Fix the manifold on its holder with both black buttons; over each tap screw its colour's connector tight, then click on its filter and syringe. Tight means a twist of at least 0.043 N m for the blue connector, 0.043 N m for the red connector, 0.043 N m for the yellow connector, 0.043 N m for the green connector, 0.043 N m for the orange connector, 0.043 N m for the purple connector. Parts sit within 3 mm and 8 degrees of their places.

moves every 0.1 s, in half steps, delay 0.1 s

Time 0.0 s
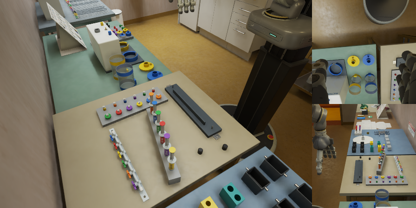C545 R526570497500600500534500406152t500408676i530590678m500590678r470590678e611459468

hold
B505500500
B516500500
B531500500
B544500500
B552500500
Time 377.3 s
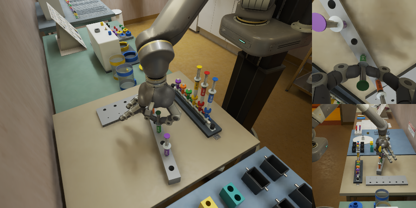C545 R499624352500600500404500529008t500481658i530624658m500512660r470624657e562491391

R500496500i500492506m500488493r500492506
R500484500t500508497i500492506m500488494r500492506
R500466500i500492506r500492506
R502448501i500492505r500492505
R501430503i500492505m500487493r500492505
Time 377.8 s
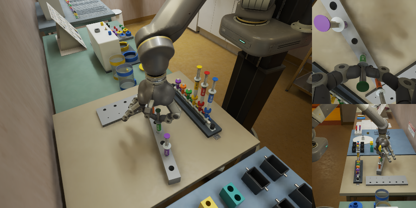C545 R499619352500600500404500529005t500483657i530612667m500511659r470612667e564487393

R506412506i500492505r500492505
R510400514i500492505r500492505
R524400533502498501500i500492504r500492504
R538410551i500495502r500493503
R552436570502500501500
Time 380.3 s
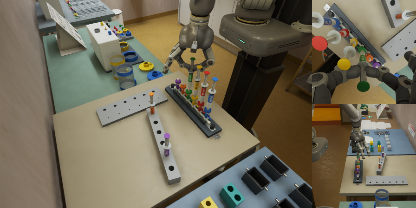C545 R532601396497600503404497529004t500483657i530594676m500511659r470594677e588458430

R500510500
R502510501
R502510501
R500510500
R500510500
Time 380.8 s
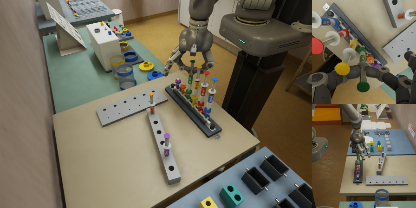C545 R532603396498600503404497529004t500483657i530594676m500511659r470594677e587459428

R500514500
R499518502
R501520503
R502520501
R502522501e496508476
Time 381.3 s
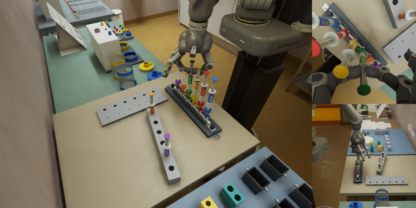C545 R532604396497600503404497529004t500484655i530594676m500511658r470594677e587459427

R501526503e496510473
R501528503e491510477
R501532503e488512478
R498502499500500500500
R499500502
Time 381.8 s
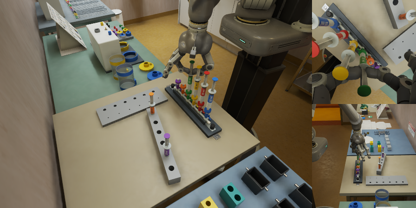C545 R532605396498600502404497529005t500483654i530594676m500511657r470594677e587460425

hold
hold
hold
hold
R503500502503500499500
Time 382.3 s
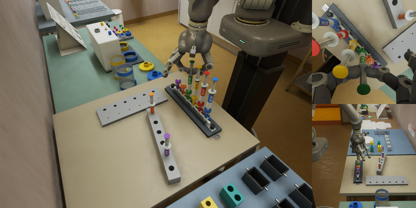C545 R531604396497600502404497529004t500483656i530594676m500511658r470594677e587459427

R503496502503502499500t500506498m500489495
R500494500500512500500t500505498m500491496
R498494499500520500500t500504498m500492496
R500494500500514500500t500504498m500493496
R500496500t500503498m500494496
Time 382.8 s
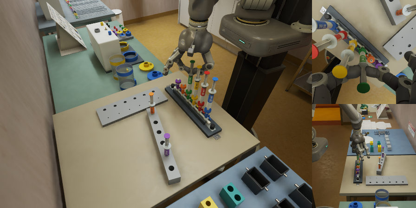C545 R532603396498600504408497538005t500482657i530594676m500511660r470594677e588459427

Rm500494497
Rt500503498
R500500500i500501500r500501500
Rm500494497
Rr500501499
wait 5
Rm500495497
R500498500500502500500t500501499m500497498
R500496500t500499500m500500501
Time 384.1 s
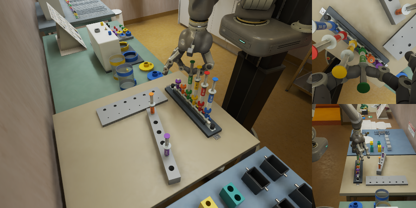C545 R532604396498600503408497538006t500482657i530595676m500511660r470595676e588459427

R500494500500502500500t500498500m500502500
R502492501t500497500m500503500
R502482501t500496500m500504499
R500468500t500492500i500510495m500510500r500510495
R500450500i500519489m500511500r500516491
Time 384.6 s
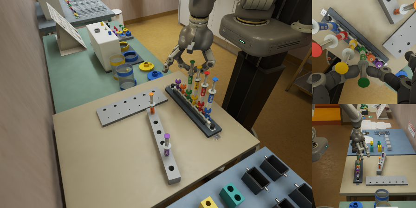C545 R532600396498600503408497539014t500478658i530595676m500515660r470596675e589459429

R496436499i500520488r500517490
R471434486i500518488r500515490
R444444473i500511492r500511492
R418466458499498497500i500507494r500509494
R403488448499496497500i500504497r500506495
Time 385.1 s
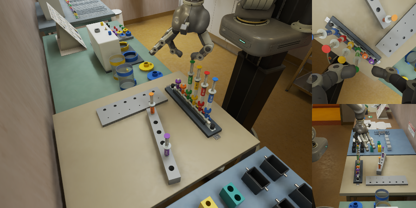C545 R523584392498600503408497539030t500472657i530621660m500525661r470618662e591456436

R398508447499496497500r500505496
R400522451498498499500
R416544460497498501500r500505496
R436564470497498501500
R458572480r500502498
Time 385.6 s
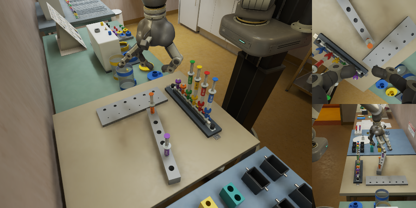C545 R496592378501600502407500537030t500472657i530624657m500525661r470625657e572470411

R476570489
R490560493e478528471
R494548498e485522478
R498536499e489514488
R502526501e492508495
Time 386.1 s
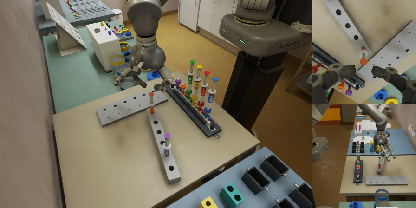C545 R492608376500600502407500537030t500472657i530624657m500525661r470625657e565478403

R502512501e497504498
hold
hold
R500514500497500501500
R498528499496500499500
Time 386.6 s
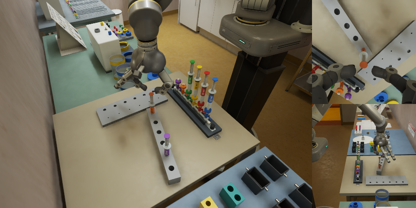C545 R492610376500600501407500537030t500472657i530624657m500525661r470625657e564479403

R497540501
R497546501
R501544498
R502536501
R501526503
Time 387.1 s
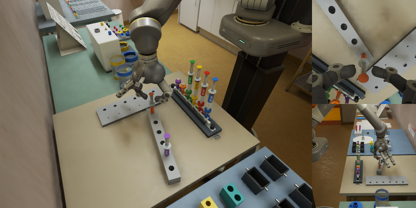C545 R492622376500600500407500536030t500472657i530624657m500525661r470625657e559484400

R500518500
hold
R500502500
hold
hold
Rt500504500m500495499
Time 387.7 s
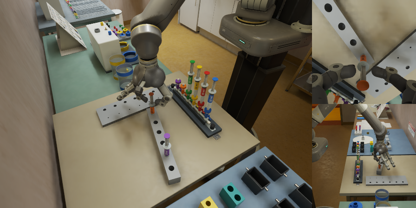C545 R492624376500600500407500537030t500472657i530624657m500525661r470625657e558485399

Rt500505500
Rm500495500
Rt500503500m500495500
Rt500503500m500495500
Rt500503500m500495500
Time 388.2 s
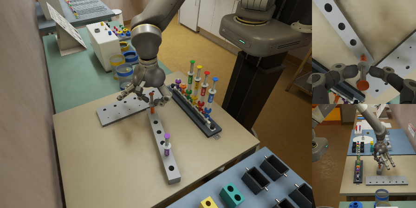C545 R492624376500600500407500537019t500477658i530624657m500519660r470625657e558485399

Rt500504500m500495500
Rt500504500m500495500
Rt500504500m500495500
Rt500504500m500495500
Rt500501499m500498499r500499501
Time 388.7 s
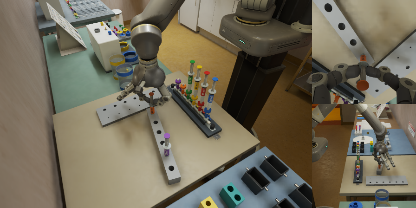C545 R492624376500600500407500537008t500481658i530624657m500512660r470625657e558485399

Rt500503497i500496504m500493495r500495504
Rt500507495i500493506m500488492r500493506
Rt500508495i500493506m500487492r500493506
R500496500t500508496i500492506m500487493r500492506
R500482500i500492506r500492506
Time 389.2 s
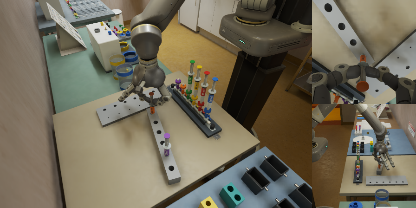C545 R492624376500600500407500537005t500482657i530617664m500511659r470617664e558485400

R500464500i500492506r500492506
R502442501i500492505r500492505
R502424501i500493505r500492505
R502404504i500495503r500493504
R511392509500498500500i500496502r500493504
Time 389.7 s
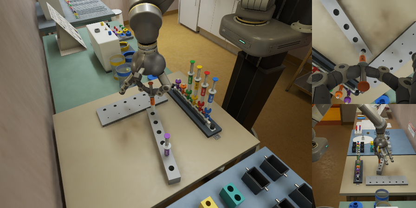C545 R493606377500600499407500537005t500483657i530606671m500511659r470605672e565476406

R528394526i500499500r500494503
R549410542502496501500i500498501r500495502
R570448560503496502500i500496502r500496502
R588484574504496501500r500496502
R591500576504494501500
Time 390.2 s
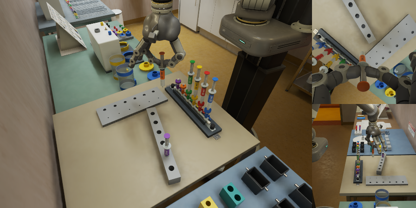C545 R505587387498600500406498534005t500483657i530601674m500511659r470598675e579464420

R584504572504494501500i500497501
R574514563504496501500
R558528550504496501500i500497501r500499500
R537542531i500496501
R519546515
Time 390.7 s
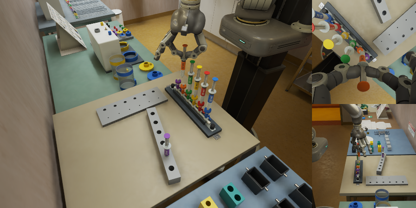C545 R526593405496600502405495530005t500483657i530596676m500511659r470594676e591456439

R507540504
R502526501500500500500
R501514503
hold
R500500500
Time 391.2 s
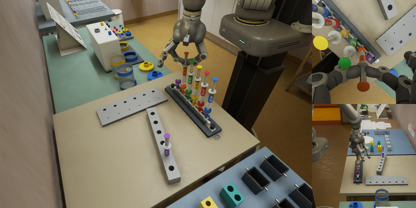C545 R527599406496600503405495530005t500483657i530594676m500511659r470594676e588457435

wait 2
R500502500
R499506497501500498500
R499510497e497504479
R498510499
R500510500
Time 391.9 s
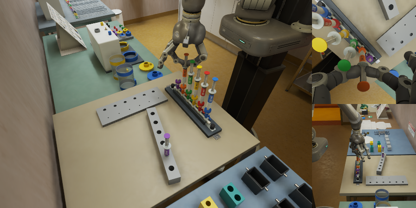C545 R527601405497600503405496530005t500483657i530594676m500511659r470594676e588458432

R501510503
R500510500
R500508500
R500510500
R502514501
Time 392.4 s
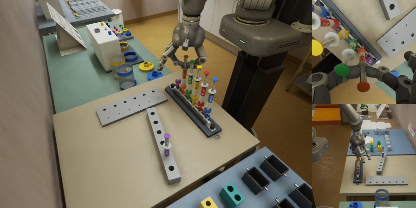C545 R526603405497600503405496529004t500483656i530594676m500511659r470594676e587459430

R502516501
R502520501
R500520500
R502520501
R501524503
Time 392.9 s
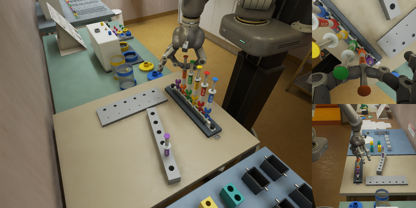C545 R526604405497600503405496530005t500483655i530594676m500511657r470594676e586459428

R502528501
R502530501
R498502499500500500500
R499500502
hold
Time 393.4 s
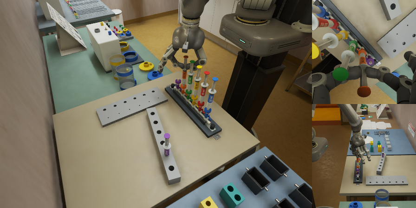C545 R526604405497600502405496530004t500483655i530594676m500511658r470594676e586459429

hold
hold
hold
R503506502
R503500502503500499500t500506499m500489496
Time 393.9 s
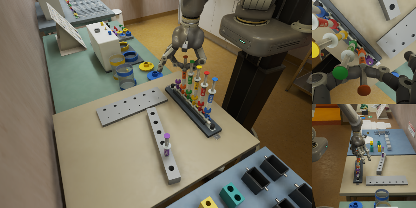C545 R526604405497600502405496530004t500483655i530594676m500511658r470594676e586459429

R502494501503502499500t500505500m500491497
R500494500500512500500t500504499m500492497
R500494500499520502500m500493496
R500496500500514500500t500503498m500493496
Rm500494496
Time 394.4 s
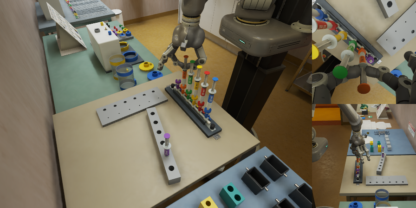C545 R526603405497600503407496538005t500483657i530594676m500511660r470594676e587459429

hold
Ri500501500m500495497
Rt500502499m500496498
R502498501500502500500t500501499m500498499
Rt500499500i500499500m500501500
R500496500500502500500t500498500m500502500
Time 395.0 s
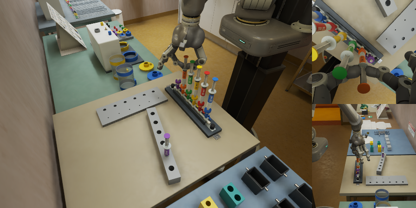C545 R527603405497600504408496540006t500482658i530595676m500512660r470594676e587459429

R500494500t500497500m500503500
R500482500t500495499m500504499
R499468502t500490500i500513493m500512499r500515492
R499448502t500493500i500522488r500517491
R498434496i500520489m500508500r500517490
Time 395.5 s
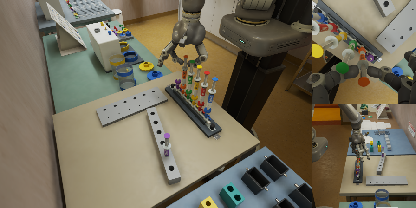C545 R527599405497600504409496540018t500477657i530596675m500518660r470597675e589458433

R493428474i500513492r500516489
R486430448500498500500i500511492r500513490
R478452416499498497500i500509493r500510492
R473478396499498497500t500500501
R469494387499496497500i500502498
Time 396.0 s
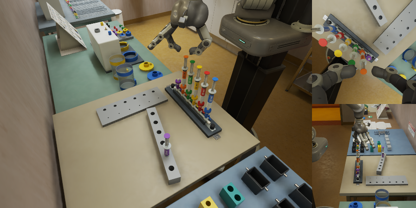C545 R523581392497600503408496540030t500472657i530623658m500525660r470623658e591457434

R469498387
R470500389498498499500
R468502388498498499500i500503497
R469502387497496498500e476544417
R471504388
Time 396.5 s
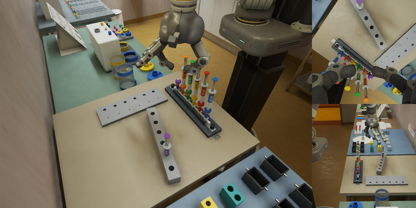C545 R515580363499600503407498538030t500472658i530622659m500525660r470625657e585465414

R471516390497496501500
R472534398
R476558417496498499500
R480574439
R488576463
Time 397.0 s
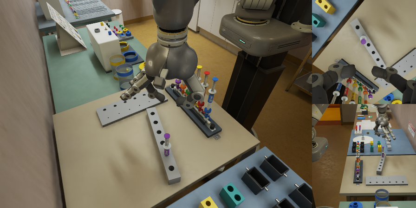C545 R507590333501600502406500535030t500472658i530622659m500525660r470625657e574484391

R494570480
R498562489
R496550495
R498536499
R500524500
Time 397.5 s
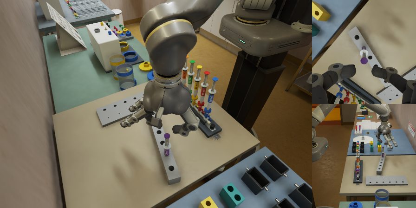C545 R505607328500600501406500535030t500472658i530622659m500525660r470625657e571492385

R502512501
R501504503
hold
hold
R498514499500498500500
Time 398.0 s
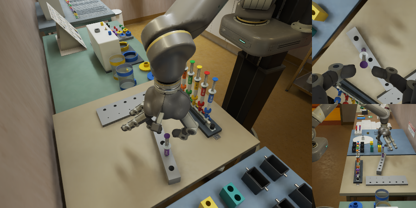C545 R505609328500600501406500535030t500472658i530622659m500525660r470625657e571492385

R497530498
R497542501
R499544502
R499542502
R500536500
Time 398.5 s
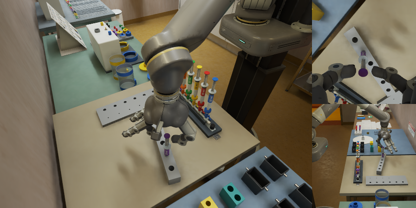C545 R505619328500600501406500534030t500472658i530622659m500525660r470625657e568498382

R500528500
R502518501
R500508500
R500502500
hold
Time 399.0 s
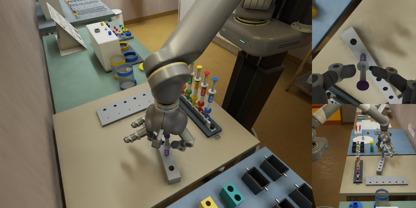C545 R505624328500600501406500534030t500472658i530622659m500525660r470625657e567500381

hold
Rt500505500i500502498m500495500
hold
Rt500505500m500495500
Rt500504500i500503497m500495500
Rm500495500
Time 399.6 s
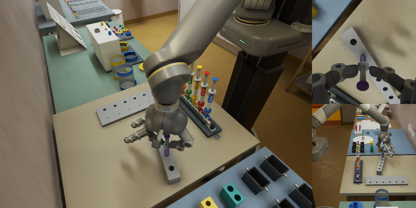C545 R505624328500600501406500534020t500477658i530621660m500520660r470625657e567500381

Rt500503500m500495500
Rt500504499m500495500
Rt500504499m500495500
Rt500504499m500495500
Rt500504500m500495500
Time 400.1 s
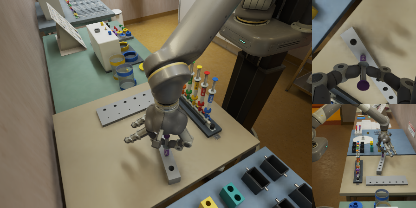C545 R505624328500600501406500534009t500481658i530621660m500513660r470625657e567500381

Rt500501499i500503497m500497498r500499501
Rt500504497i500500499m500492495r500496503
Rt500507495i500496503m500488492r500493506
Ri500494505m500487492r500493506
R500492500t500508496i500495504m500487493r500492506
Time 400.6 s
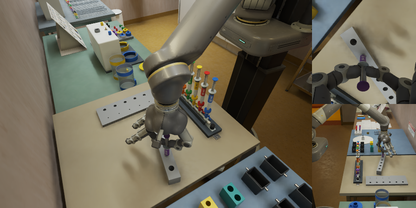C545 R505624328500600501406500534005t500483657i530614666m500511659r470619662e567500381

R500476500i500496503r500492506
R500456500i500496502r500492506
R502438501i500497502r500492505
R501422503
R499404504i500495503m500487493
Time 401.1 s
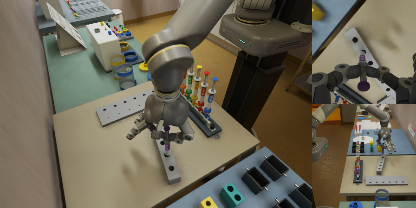C545 R505611328500600500406500534005t500483657i530609669m500511659r470606671e570493385

R497394515500500500500i500496502r500494503
R496392528i500497502r500493504
R495418554500498500500i500497502r500493503
R495458588502496501500
R499488612504496501500i500499501r500496501
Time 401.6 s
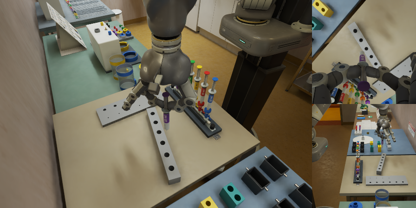C545 R504588338499600500406499533004t500483657i530604673m500511659r470598675e574481394

R503498616504496501500e520456554
R511500615502496501500i500502499r500498501e523456556
R518500615502496501500i500504498
R522500615
R526500613504498501500
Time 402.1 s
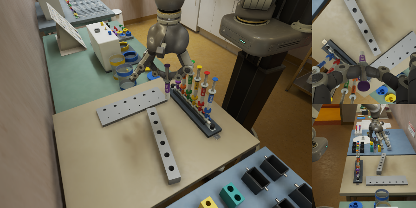C545 R507587370497600501404497529004t500483657i530606672m500511659r470595676e580467411

R532500612504498501500
R536498610503498502500
R534500606503496502500
R533502598
R529510584
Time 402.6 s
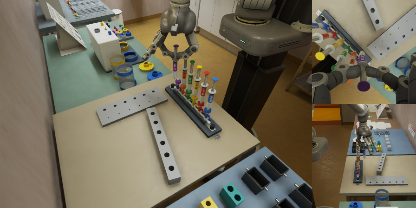C545 R516588400496600502404495527004t500483657i530606671m500511659r470595676e587458432

R524524569503498499500
R518536550
R509542527
R502540511
R501530503
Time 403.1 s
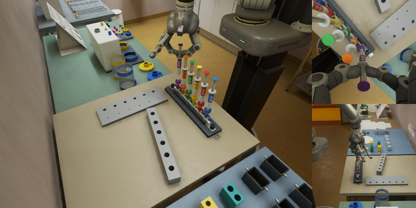C545 R521597415496600503403495526004t500483657i530606671m500511659r470595676e588456438

R502518501
hold
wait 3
R500500500
R500504500
R499506497
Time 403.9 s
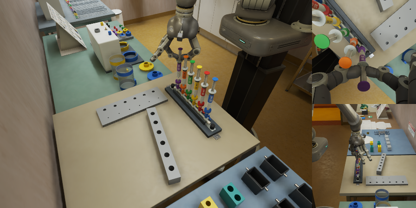C545 R522600415496600503403495526004t500483657i530606671m500511659r470595676e586457435

R499508497501500498500
R500510500
R500510500
R500510500
R502510501
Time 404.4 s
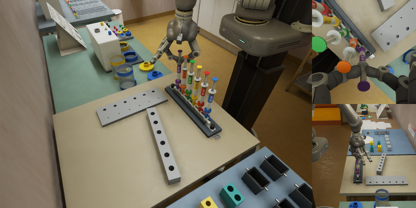C545 R522602415497600504403496526004t500483657i530606671m500511659r470595676e584458433

R502510501
R500510500
R500514500
R500518500
R502520501
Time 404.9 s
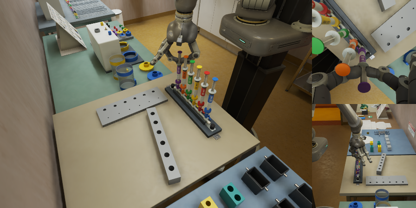C545 R522603415496600504403496526004t500484656i530606671m500511658r470595676e584458432

R501518503
R501520503
R500524500
R500526500
R501530503
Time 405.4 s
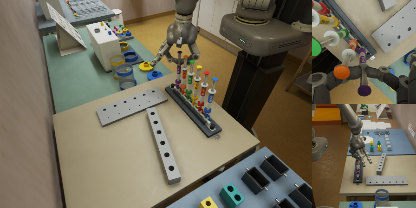C545 R522605414497600503403496526005t500484654i530606671m500512657r470595676e582459430

R501534503
R498500499
hold
R500506500
hold
